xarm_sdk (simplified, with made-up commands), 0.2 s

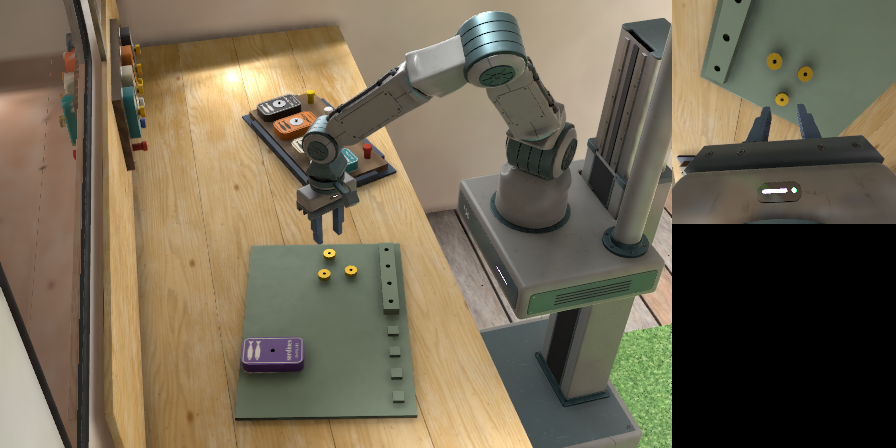R 502 -5 82, 0 1 -100, 92 38 0, 37. Base. Camera 767 1180 1174, -17 -73 -66, -97 24 -1
arm.set_servo_cartesian([502.4, -5.1, 81.8, 179.9, -0.7, 112.6])
arm.set_gripper_position(286)
base.move(0.0, 0.0, 0.0)

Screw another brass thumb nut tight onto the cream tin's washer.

arm.set_servo_cartesian([500.6, -9.6, 54.8, 179.9, -0.7, 112.5])
